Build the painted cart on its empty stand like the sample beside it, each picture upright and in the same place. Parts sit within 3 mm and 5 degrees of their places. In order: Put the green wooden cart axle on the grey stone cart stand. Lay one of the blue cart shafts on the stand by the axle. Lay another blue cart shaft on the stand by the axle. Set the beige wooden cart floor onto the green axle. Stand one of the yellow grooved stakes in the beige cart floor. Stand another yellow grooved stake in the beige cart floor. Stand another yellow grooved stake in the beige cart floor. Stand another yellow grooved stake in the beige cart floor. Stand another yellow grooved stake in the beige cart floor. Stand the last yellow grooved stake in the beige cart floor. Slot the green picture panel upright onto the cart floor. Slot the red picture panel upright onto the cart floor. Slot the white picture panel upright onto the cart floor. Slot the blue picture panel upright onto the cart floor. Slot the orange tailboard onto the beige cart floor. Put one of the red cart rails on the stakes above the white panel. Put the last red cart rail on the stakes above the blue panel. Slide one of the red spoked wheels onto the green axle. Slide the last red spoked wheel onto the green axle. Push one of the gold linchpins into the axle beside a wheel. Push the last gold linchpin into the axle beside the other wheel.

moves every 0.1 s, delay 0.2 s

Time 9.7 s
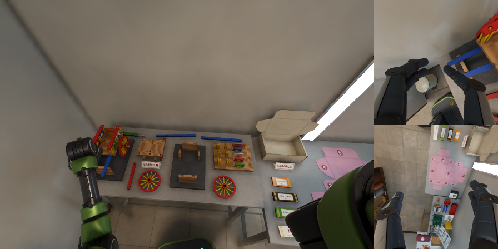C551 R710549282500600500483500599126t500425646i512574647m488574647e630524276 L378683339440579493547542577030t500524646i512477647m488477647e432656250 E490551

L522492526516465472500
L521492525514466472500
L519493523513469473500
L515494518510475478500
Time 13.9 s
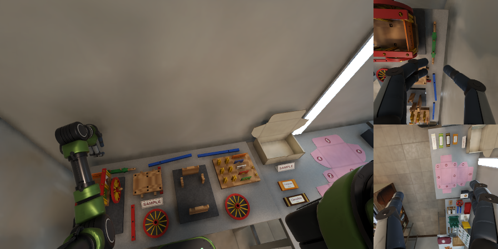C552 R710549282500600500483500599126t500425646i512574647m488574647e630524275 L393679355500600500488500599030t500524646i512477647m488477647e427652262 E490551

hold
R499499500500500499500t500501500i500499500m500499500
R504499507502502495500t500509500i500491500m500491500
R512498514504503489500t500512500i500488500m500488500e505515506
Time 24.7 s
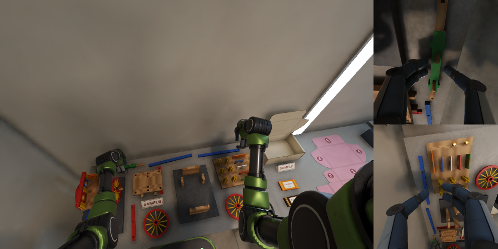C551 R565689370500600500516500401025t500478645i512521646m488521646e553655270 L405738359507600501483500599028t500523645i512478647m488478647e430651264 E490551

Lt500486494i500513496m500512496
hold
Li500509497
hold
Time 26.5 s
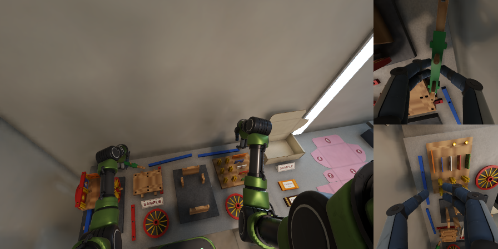C551 R565689370500600500516500401025t500478645i512521646m488521646e552655270 L412722357492600502526500597013t500515643i512485646m488485646e434654256 E490551

L526490492499544514500
L526492492498544514500
L526493493498544514500
L525494493498544515500
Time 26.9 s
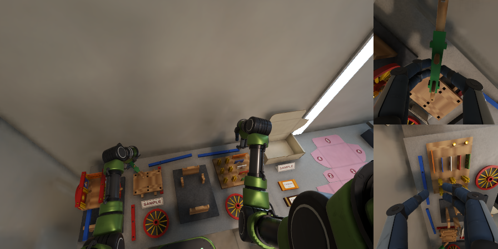C551 R565689370500600500516500401025t500478645i512521646m488521646e552655270 L421717355477597511572510569013t500515643i512485646m488485646e436655252 E490551

L525495492498544514500
L525495492498544514500
L525495492498544514500
L524495492499544514500
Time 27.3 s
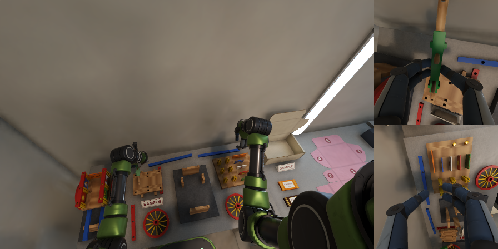C551 R565689370500600500516500401025t500478645i512521646m488521646e552655270 L430715353468592524594526522013t500515643i512485646m488485646e438656249 E490551

L524495491498544514500
L524495491498544514500
L524495492499544514500
L524495492499544514500
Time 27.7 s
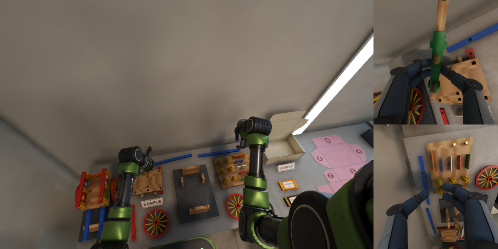C551 R565689370500600500516500401025t500478645i512521646m488521646e552655270 L439713350470587539586543471013t500515643i512485646m488485646e440656247 E490551

L524495493499544514500
L525495492499544514500
L525495492499544513500t500490497i500510496
L524494492499544513500
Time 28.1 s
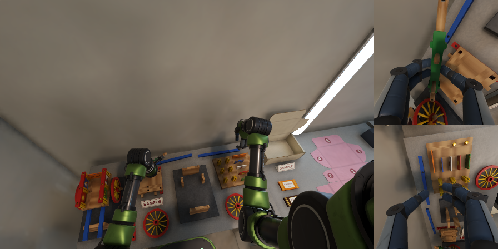C551 R565689370500600500516500401025t500478645i512521646m488521646e552655270 L448711348480583552550554433013t500515643i512485646m488485646e441657245 E490551

L524494493499544513500
L524495493499544514500
L525495493500544514500
L525495493500544514500
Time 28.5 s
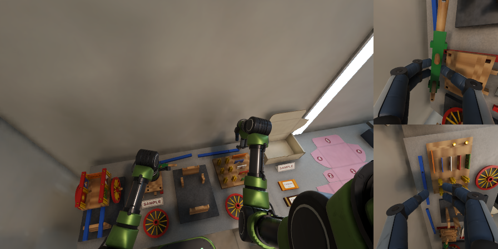C551 R565689370500600500516500401025t500478645i512521646m488521646e552655270 L457710346497582558499558418013t500515644i512485646m488485646e442657243 E490551

L525495493500545513500
L525497493500545513500
L525498493500545513500
L525499494501544513500
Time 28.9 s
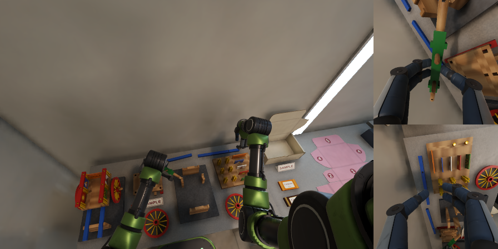C551 R565689370500600500516500401025t500478645i512521646m488521646e552655270 L466708344514583554447553433013t500515644i512485646m488485646e443657242 E490551

L525499494501544513500
L525499494500544513500
L525499493500545514500
L526499493500545513500
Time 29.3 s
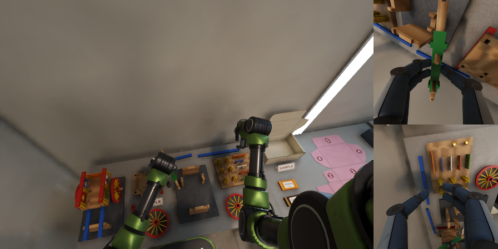C551 R565689370500600500516500401025t500478645i512521646m488521646e552655270 L476708342528586543413542473013t500515644i512485646m488485646e444657242 E490551

L526499493501545513500
L526499494501544513500
L526500494500544513500
L526501494500544513500
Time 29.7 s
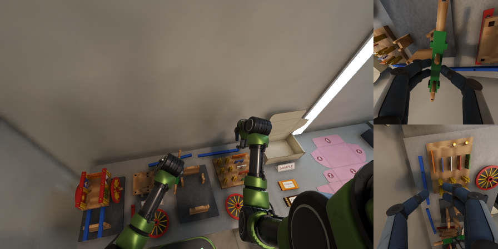C551 R565689370500600500516500401025t500478645i512521646m488521646e552655270 L485708339532591526407526524013t500515644i512485646m488485646e445657243 E490551

L526502494499544513500
L526502494499545514500
L526503494499544514500
L524505494499540513500
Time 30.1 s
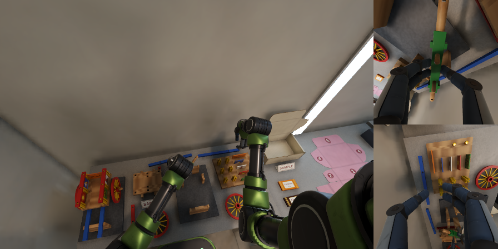C551 R565689370500600500516500401025t500478645i512521646m488521646e552655270 L495709337526596509430513570013t500515644i512485646m488485646e448656246 E490551

L520507494499534511500
L513509496499523507500
L507510497500513503500
L502509498500505501500
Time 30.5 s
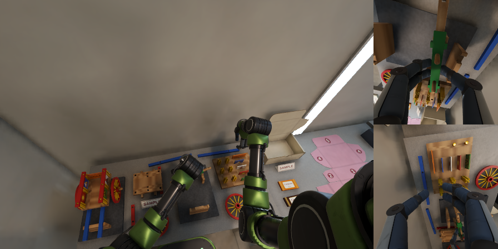C551 R565689370500600500516500401025t500478645i512521646m488521646e552655270 L503711335511599497471506595013t500515644i512485646m488485646e452655249 E490551

L500507498
L499505499
L499504499
hold
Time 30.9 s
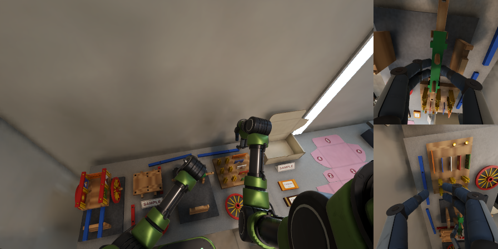C551 R565689370500600500516500401025t500478645i512521646m488521646e552655270 L505714335508600496482505598013t500515644i512485646m488485646e453655250 E490551

hold
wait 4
L498499498
hold
hold
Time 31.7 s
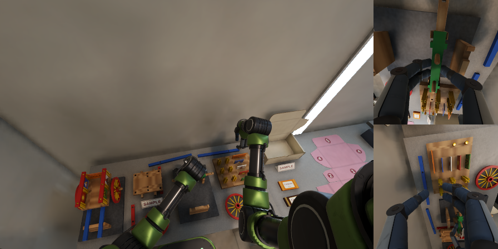C551 R565689370500600500516500401025t500478645i512521646m488521646e552655270 L505715335508600496482505598013t500515644i512485646m488485646e453655250 E490551

hold
L499500499
L499502499501500501500
L499505499
L500506498
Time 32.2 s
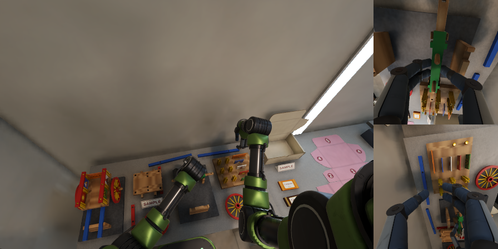C551 R565689370500600500516500401025t500478645i512521646m488521646e552655270 L505715334508600496482505598013t500515644i512485646m488485646e452655250 E490551

L500507498
L499507499
L499506499
L499505499
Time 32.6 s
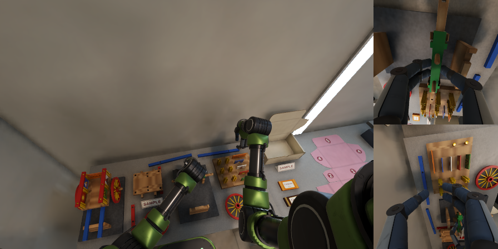C551 R565689370500600500516500401025t500478645i512521646m488521646e552655270 L505717334507600497482505598013t500515644i512485646m488485646e452655250 E490551

hold
hold
hold
Lt500493497i500507497m500507497
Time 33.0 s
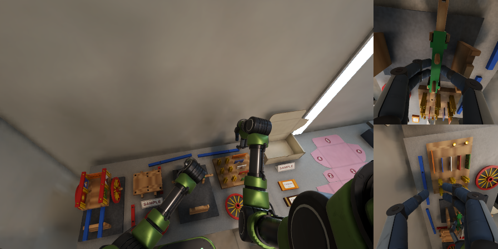C551 R565689370500600500516500401025t500478645i512521646m488521646e552655270 L505719334507600497482505598013t500515644i512485646m488485646e452655250 E490551

Lt500498499i500503499m500502499
Lt500501500i500499500m500499500
Lt500502500i500498500m500498500
Lt500503500i500497500m500497500
hold
Li500497500m500498500
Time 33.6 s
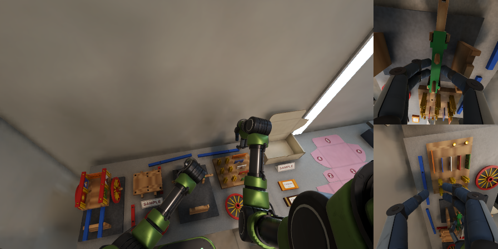C551 R565689370500600500516500401025t500478645i512521646m488521646e552655270 L505719334507600497482505598018t500518644i512483646m488483646e452655250 E490551

Lt500502501m500498501
Lt500504501i500496501m500496501
L499495499t500504501
L499490499
L498480499i500498500m500498500
L497473500i500501500m500500501
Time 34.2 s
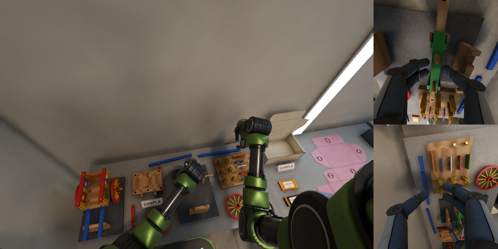C551 R565689370500600500516500401025t500478645i512521646m488521646e552655270 L505719334507600497482505598026t500522645i512479646m488479646e452655250 E490551

L496468502t500497499i500504499m500503499
L493468505t500498501i500502500m500502500
L486476514501499501500t500496499i500503499m500504499
L476487525501498501500t500500501i500499500m500500501
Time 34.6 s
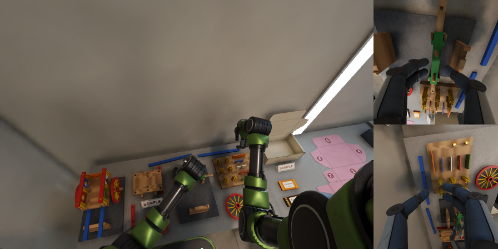C551 R565689370500600500516500401025t500478645i512521646m488521646e552655270 L504711335507600497482504598027t500523645i512479646m488478647e452655249 E490551

L467499535501497502500
L462506542501497502500m500499500
L460513544501497503500
L460516544501497503500
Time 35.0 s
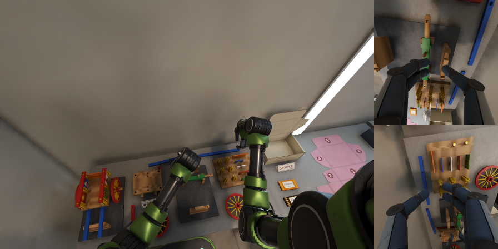C551 R565689370500600500516500401025t500478645i512521646m488521646e552655270 L497705343506600498480503598024t500521645i512480646m488480647e452654253 E490551

L462519540501498503500
L465521536502498503500
L470521531
L475520526502498502500
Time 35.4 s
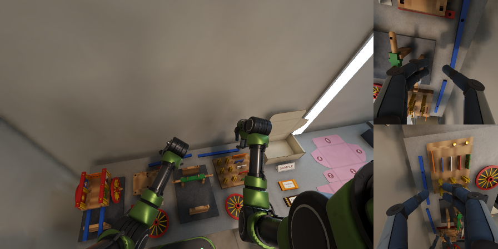C551 R565689370500600500516500401025t500478645i512521646m488521646e552655270 L483711358503600498476503597025t500522646i512480646m488480646e452652262 E490551

L481520520
L486520514
L492518507
L496513502
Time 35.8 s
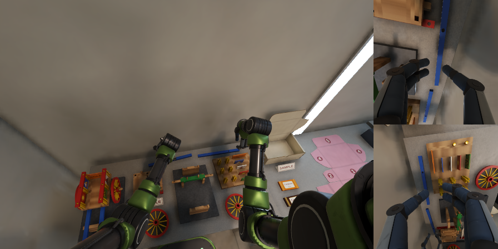C551 R565689370500600500516500401025t500478645i512521646m488521646e552655270 L474719369500600499474501597025t500522646i512479646m488480646e452648270 E490551

L499507500
L499502499
hold
hold
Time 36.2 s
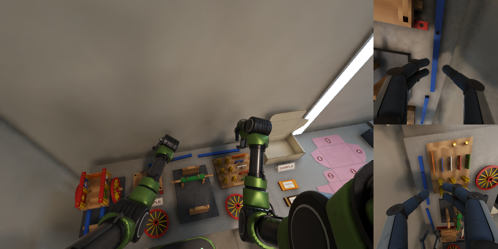C551 R565689370500600500516500401025t500478645i512521646m488521646e552655270 L472724371500600500474500597025t500522646i512479646m488480646e452647273 E490551

L500504498
L500510498
L500520498500499501500
L500527498
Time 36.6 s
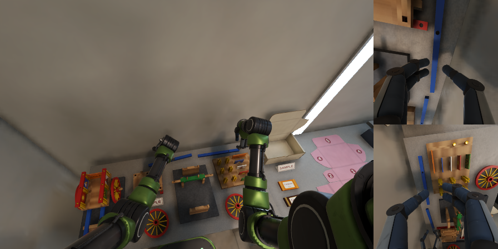C551 R565689370500600500516500401025t500478645i512521646m488521646e552655270 L472725371500600500474500597025t500522646i512479646m488480646e452647273 E490551

L500529498
L500527499500500500500
L499519498
L499511499t500495499i500503500m500504500
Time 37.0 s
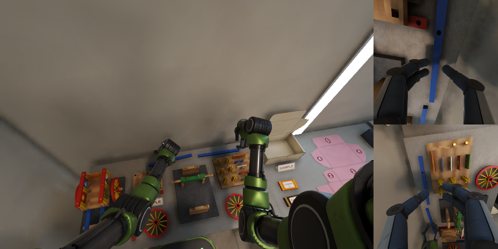C551 R565689370500600500516500401025t500478645i512521646m488521646e552655270 L472734371499600500473500596025t500522646i512479646m488480646e454645277 E490551

Li500510500m500505500
Lt500495500
L499501498t500496500i500504500m500505500
Lt500501500
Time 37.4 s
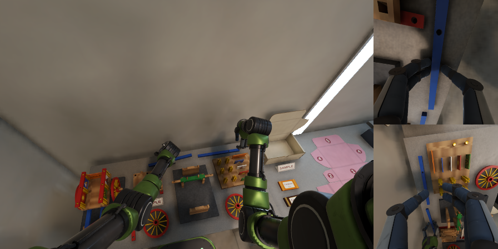C551 R565689370500600500516500401025t500478645i512521646m488521646e552656270 L472738371499600500473500596018t500518645i512485646m488482646e454643280 E490551

Li500499500m500505500
Lt500497499i500504499m500501499
Lt500490497i500507498m500505498
Lt500485494i500511496m500509496
Lt500485494i500511495
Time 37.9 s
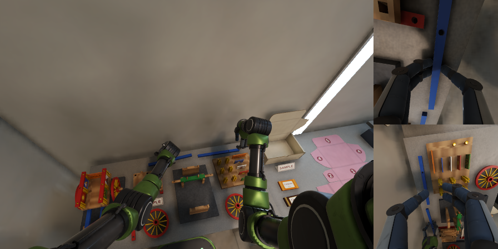C551 R565689370500600500516500401025t500478645i512521646m488521646e552655270 L472738371499600500474500596014t500517645i512487646m488486646e454643280 E490551

L499500498t500487495i500512496m500510497
L499496498
L499489498
L500477497501497498500i500512495m500510496
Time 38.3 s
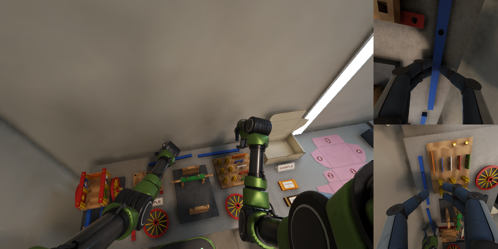C551 R565689370500600500516500401025t500478645i512521646m488521646e552655270 L472738371499600500473500596011t500515644i512487646m488486646e454643280 E490551

L501466496502493496500
L502460491504484492500
L504458487505475488500
L505459483506467484500
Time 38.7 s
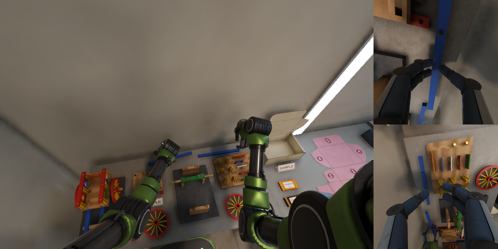C552 R565689370500600500516500401025t500478645i512521646m488521646e552655270 L473730370502600501468500595011t500515644i512487646m488486646e453646275 E490551

L506459482506462482500
L507460481505460480500
L507460481503459480500
L508460480502459480500
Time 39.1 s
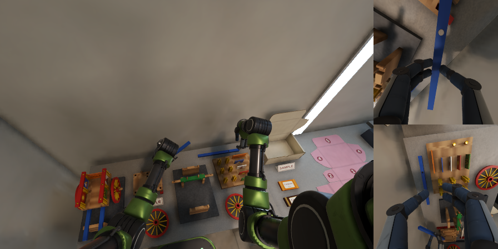C551 R565689370500600500516500401025t500478645i512521646m488521646e552655270 L475716365519597513434503575011t500515644i512487646m488487646e450651264 E490551

L508462480501459480500
L509469480499459480500
L509477481497459480500
L509486481495459480500
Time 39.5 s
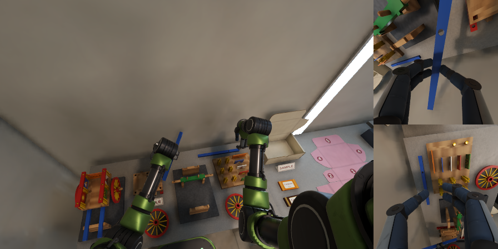C551 R565689370500600500516500401025t500478645i512521646m488521646e552655270 L478702359532590529408521534011t500515644i512487646m488487646e448654256 E490551

L509493482494459481500
L509498481493459481500
L509500481492459482500
L509501481492459482500
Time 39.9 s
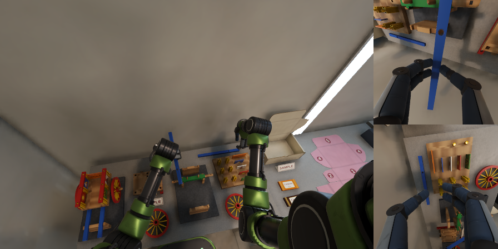C551 R565689370500600500516500401025t500478645i512521646m488521646e552655270 L482697353535584542411544485011t500515644i512487646m488487646e447655252 E490551

L509501481491459483500
L509502481491459483500
L509502481490458484500
L509502481490458484500
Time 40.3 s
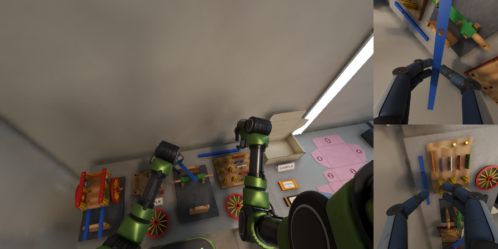C551 R565689370500600500516500401025t500478645i512521646m488521646e552655270 L485697346529582550442556441011t500515644i512487646m488487646e447656250 E490551

L509502481490458484500
L509502481489458485500
L510502481489458485500
L510502481488458486500
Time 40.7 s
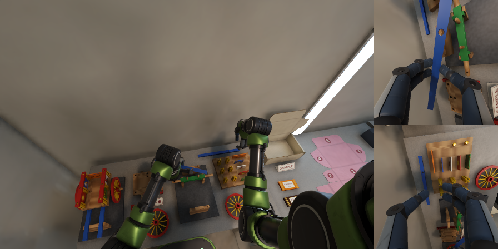C551 R565689370500600500516500401025t500478645i512521646m488521646e552655270 L488698340518583552491555417011t500515644i512487646m488487646e446656247 E490551

L510502481488458486500
L510501481487458487500
L509502481487458488500
L509502481486458488500
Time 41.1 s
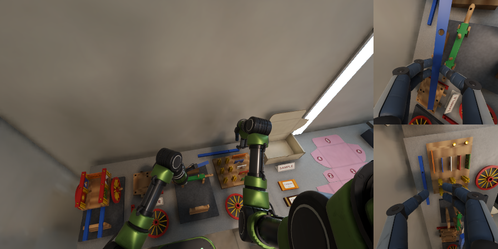C551 R565689370500600500516500401025t500478645i512521646m488521646e552655270 L492699333507588546543539419011t500515644i512487646m488487646e445657245 E490551

L509502482486457489500
L510501482486457490500
L510502482485458491500
L510502481484458491500
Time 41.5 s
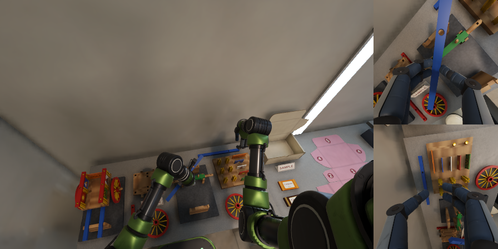C551 R565689370500600500516500401025t500478645i512521646m488521646e552655270 L495700327498595532583519447011t500515644i512487646m488487646e444657242 E490551

L509503482484459492500t500488496
L508504484485463493500
L507506486487469494500
L504508490491479496500
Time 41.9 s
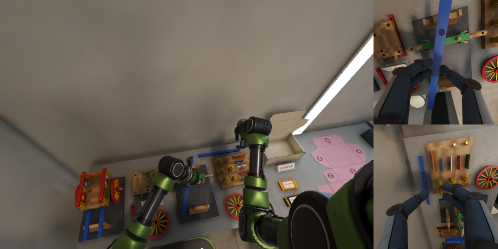C551 R565689370500600500516500401025t500478645i512521646m488521646e552655270 L499701321497599511600504493011t500515645i512487646m488487646e443657240 E490551

L501510494495488498500
L500510497
L499508498
L499505499
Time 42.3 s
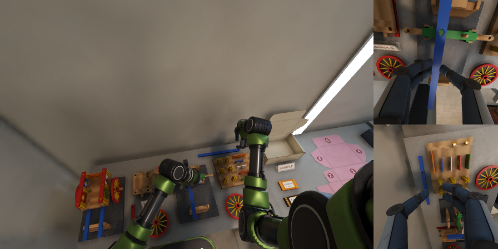C551 R565689370500600500516500401025t500478645i512521646m488521646e552655270 L500705317500600500598500518011t500515645i512487646m488487646e443657238 E490551

L499503499
hold
hold
hold
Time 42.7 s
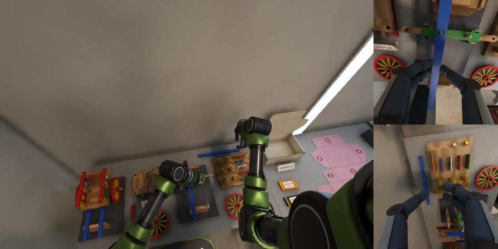C551 R565689370500600500516500401025t500478645i512521646m488521646e552655270 L500707317500600500598500518011t500515645i512487646m488487646e443657238 E490551

L500501498500499501500
L499503498500498502500
L499505498500498502500
L499507498500498501500
L499510498
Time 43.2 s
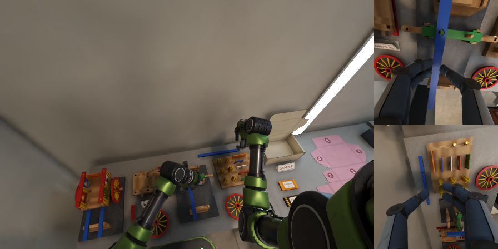C551 R565689370500600500516500401025t500478645i512521646m488521646e552655270 L500708317498600500598502520011t500515645i512487646m488487646e443657238 E490551

L499512498
L499513499
L499514499
L500512499
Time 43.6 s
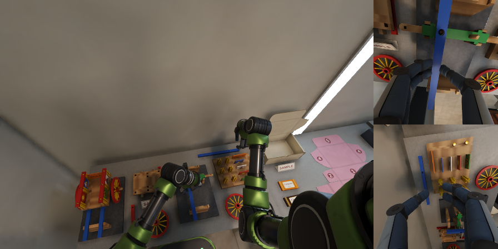C551 R565689370500600500516500401025t500478645i512521646m488521646e552655270 L500711317498600500598502521011t500515645i512487646m488487646e442657238 E490551

L500508499
hold
hold
hold
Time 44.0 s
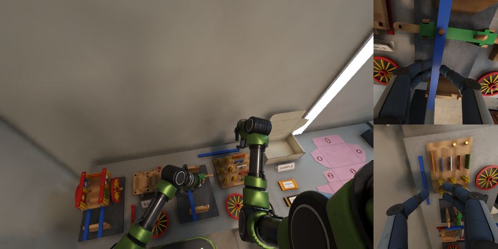C551 R565689370500600500516500401025t500478645i512521646m488521646e552655270 L500715317498600500598502521011t500515645i512488646m488487646e442657238 E490551

Lt500494498i500506498m500505498
Lt500499500i500500501m500500501
Lt500501500i500499500m500498500
Lt500503500i500497500m500497500
Lt500504499i500497499m500497499
Lt500504500i500496500m500496500
Lt500502500i500496500
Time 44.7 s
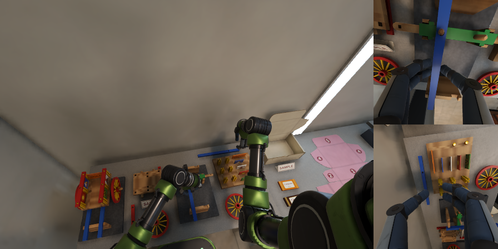C551 R565689370500600500516500401025t500478645i512521646m488521646e552655270 L500715317498600500598502521016t500518645i512485647m488484646e442657238 E490551

Lt500501500i500496500
R498503500 L499497499t500501500m500498500
R494510503 L499493499
R488523508 L497485499500499500500
